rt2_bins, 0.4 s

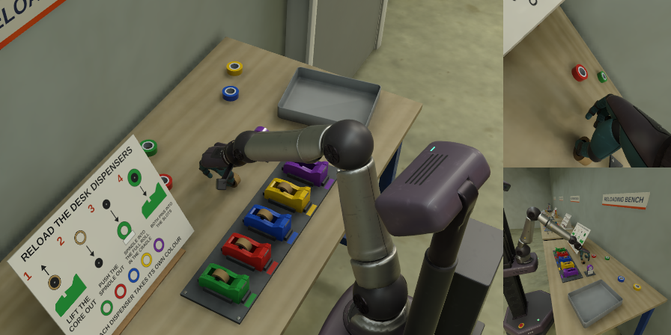R 584 -190 24, 1 -26 -97, 100 1 0, 27, tips 15 18 124, 15 76 125, 6 44 74, -10 41 66, -21 39 60. Base. Camera -155 934 1440, 35 -61 -72, -87 -50 0

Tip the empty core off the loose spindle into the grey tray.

0 116 132 142 147 129 128 202 128 132 128 128 124 128 128 128 128 128 128 128 128 128 128 128 128 128
